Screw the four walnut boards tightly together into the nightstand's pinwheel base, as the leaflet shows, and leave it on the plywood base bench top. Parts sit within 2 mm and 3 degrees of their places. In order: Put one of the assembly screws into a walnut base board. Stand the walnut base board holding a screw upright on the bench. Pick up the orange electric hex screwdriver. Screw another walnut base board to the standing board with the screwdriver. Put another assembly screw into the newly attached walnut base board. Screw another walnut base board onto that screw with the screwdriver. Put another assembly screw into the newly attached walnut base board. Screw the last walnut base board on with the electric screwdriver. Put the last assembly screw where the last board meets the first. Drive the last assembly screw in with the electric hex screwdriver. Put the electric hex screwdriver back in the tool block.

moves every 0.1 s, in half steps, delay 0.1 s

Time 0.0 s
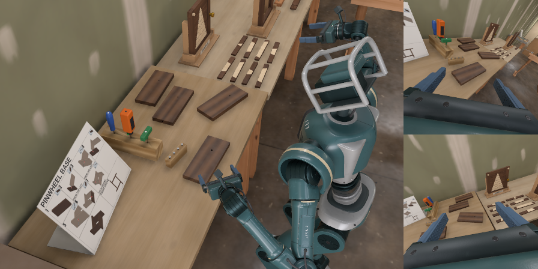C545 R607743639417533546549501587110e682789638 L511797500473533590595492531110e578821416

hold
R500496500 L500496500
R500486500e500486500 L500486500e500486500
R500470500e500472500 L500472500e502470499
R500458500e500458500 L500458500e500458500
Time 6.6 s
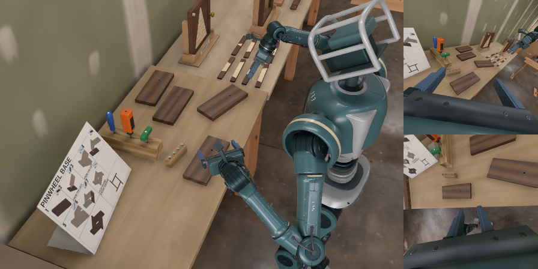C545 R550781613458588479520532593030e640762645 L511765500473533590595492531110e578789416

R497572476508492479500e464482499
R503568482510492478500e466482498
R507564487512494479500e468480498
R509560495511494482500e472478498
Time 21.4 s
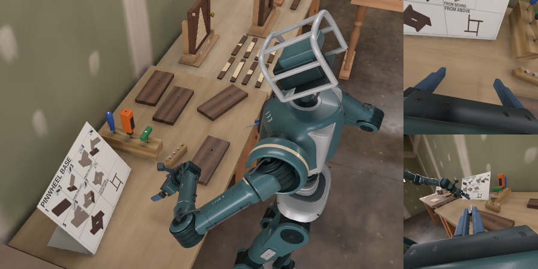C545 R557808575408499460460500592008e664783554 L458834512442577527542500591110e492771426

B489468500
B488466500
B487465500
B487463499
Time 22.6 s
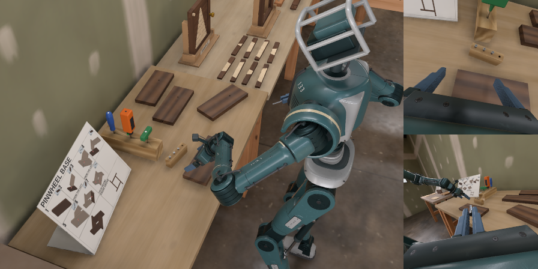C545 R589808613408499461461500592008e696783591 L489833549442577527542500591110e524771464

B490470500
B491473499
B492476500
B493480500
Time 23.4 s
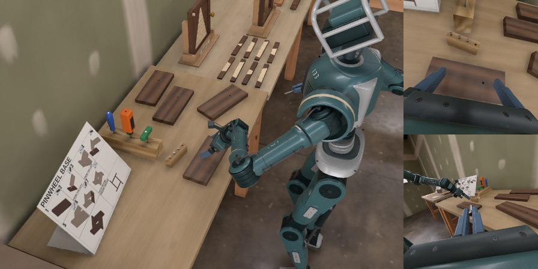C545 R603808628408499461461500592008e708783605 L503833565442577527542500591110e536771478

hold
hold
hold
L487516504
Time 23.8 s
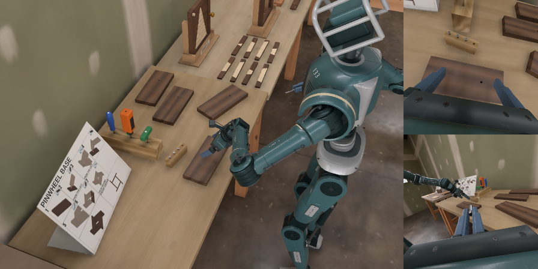C545 R603808628408499461461500592008e708783605 L503833565442577527542500591110e536771478

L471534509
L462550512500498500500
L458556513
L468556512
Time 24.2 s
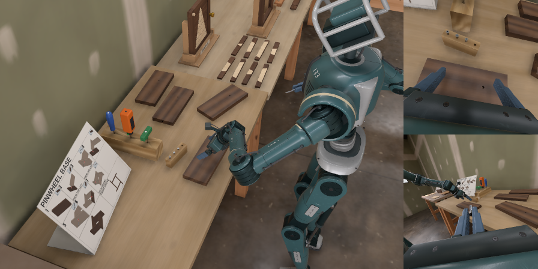C545 R603808628408499461461500592008e708783606 L497841567442577526541500591110e536775483

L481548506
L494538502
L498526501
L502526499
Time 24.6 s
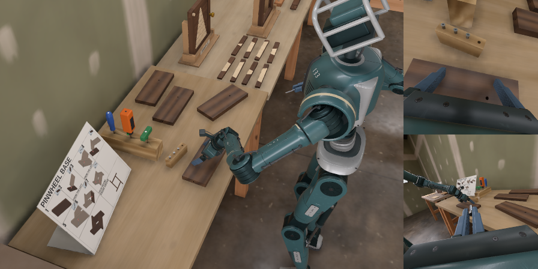C545 R603808628408499461461500592008e708783606 L493849568441576526541500591110e536778486

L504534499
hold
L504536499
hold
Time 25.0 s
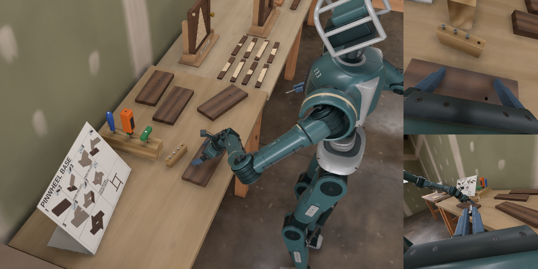C545 R603808628408499461461500592008e708783606 L493849568439575527541501591110e537779486

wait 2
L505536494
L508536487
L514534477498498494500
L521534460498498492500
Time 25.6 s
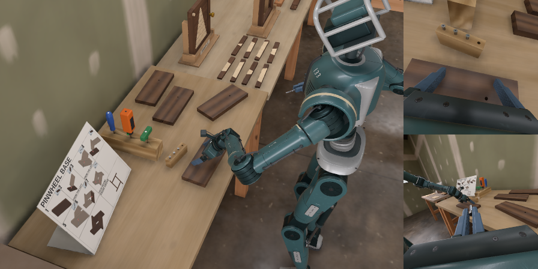C545 R603808629408499461461500592008e708783606 L493849568438574527541501591110e537779485

L531536438497496490500
L538534421
L544534413497494490500
L545534408497492490500
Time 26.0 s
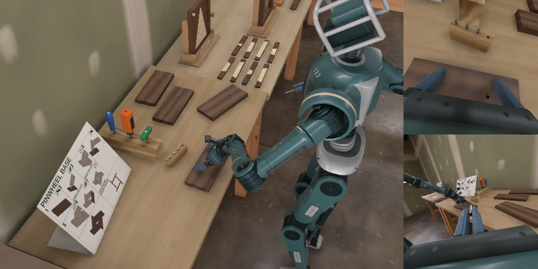C545 R603808628408499461461500592008e708783606 L497849558438574527541501591110e540778478

L546534406497492490500
L546534406496492489500
L543534411498492488500
L541534416
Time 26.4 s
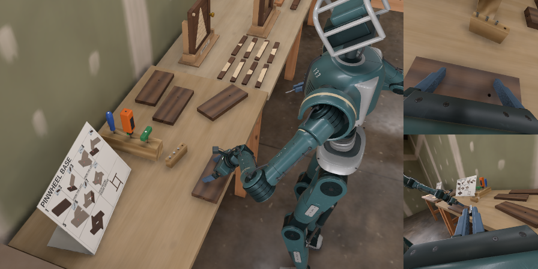C545 R603808629408499461461500592008e708783606 L505849543437574525538501593110e545775465

L537534430499494490500
L531534444
L524534457498494488500
L520534464
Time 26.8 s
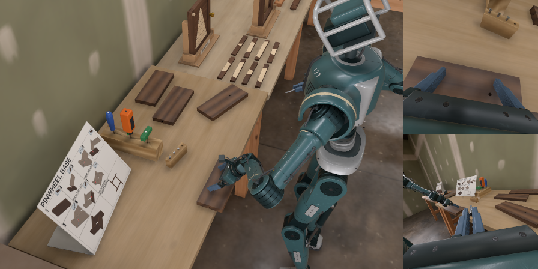C545 R603808629408499461461500592008e708783606 L509849533436573525537501593110e551771456

L516534472498494488500
hold
hold
hold
hold
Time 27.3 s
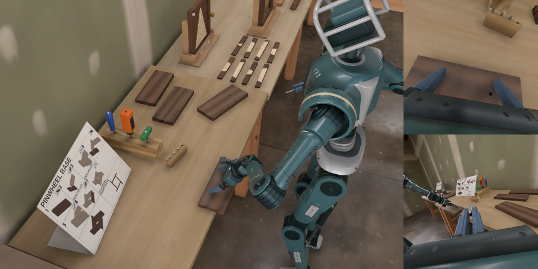C545 R603808629408499461461500592008e708783606 L510850531436573524536501593110e552770455

L507520489
L505506494
L503478497498498492500
L506450500497500499500
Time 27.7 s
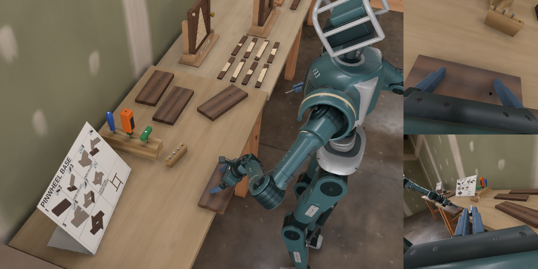C545 R603808628408499461461500592008e708783606 L511849530439576522535501594110e552770455

L516442503495508510500
L529458499490516520500
L533472498488520527500
L527480500488522529500
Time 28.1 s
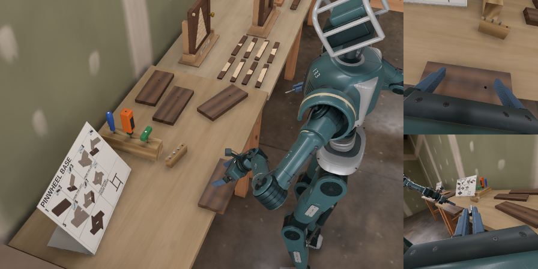C545 R603808628408499461461500592008e708783606 L516838531432569523543512589110e553766451

L523488501488522527500
L521490500486520528500
L521492500486520529500
L520494502488522529500
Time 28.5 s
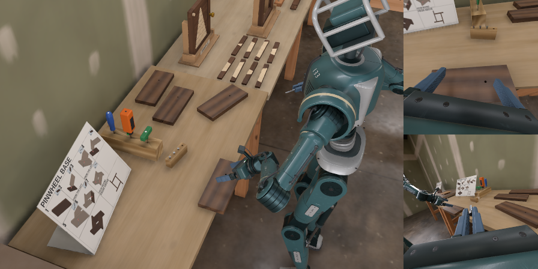C545 R603808628408499461461500592008e708783606 L521836531423557528552531580110e555768450

L517496501488522529500e503506501
L517496501486522528500
L516498503486522528500
L517500501486520528500
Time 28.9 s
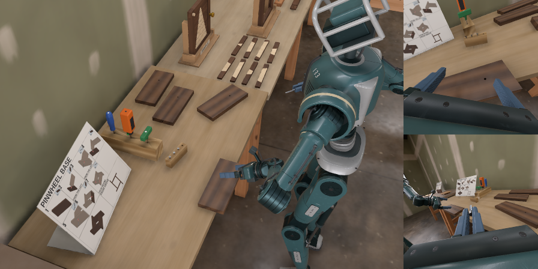C545 R603808628408499461461500592008e708783606 L524835531418545535556548568110e556769450

L517500501488520529500
L516500503488522529500
L516502503486522528500
L515502502486522528500
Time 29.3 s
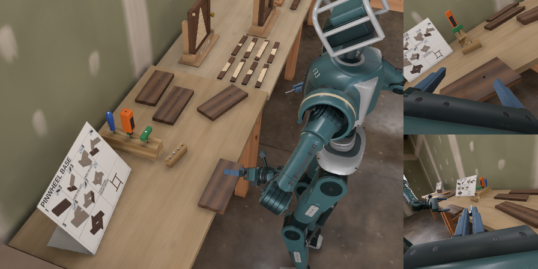C545 R603808628408499461461500592008e708783606 L528835532416531545553568552110e558772451

L517504501486522528500
L518504503488522529500
L518506503488522529500
L516506503486520528500
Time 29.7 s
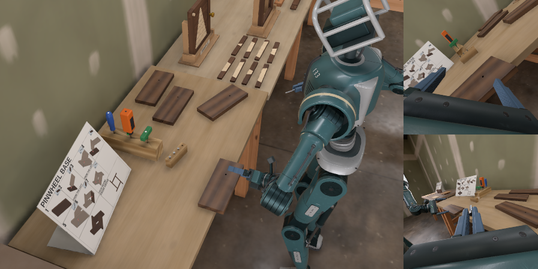C545 R603808628408499461461500592008e708783606 L531836532419520555545581538110e558773451

L516506503486520528500
L518506503486522528500
L517508501488522529500
L518508503486522529500
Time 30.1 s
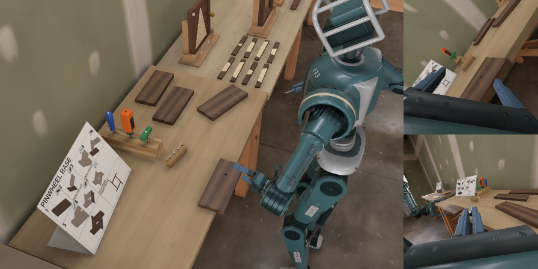C545 R603808628408499461461500592008e708783606 L535837533426509567530593521110e559775452

L518510503486522528500
L516510503486522528500
L516512503488522527500e490504509
L518516503488520527500e490508514
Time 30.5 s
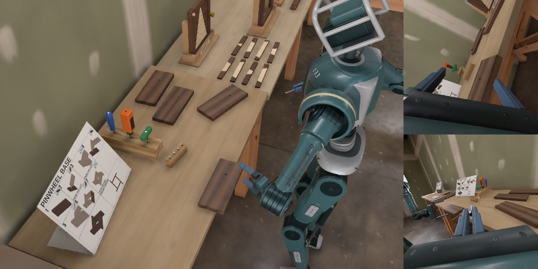C545 R603808628408499461461500592008e708783606 L539840533437502577512599507110e558776453

L515530502490516522500
L511546501492512515500
L506556500494506508500
L503554501499502503500
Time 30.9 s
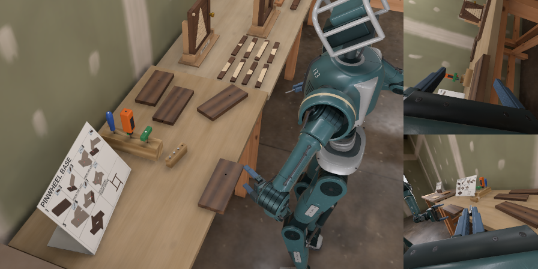C545 R603808628408499461461500592008e708783606 L541848534444500583500600500110e557782458

L500534500500500500500
L500512500
hold
hold
hold
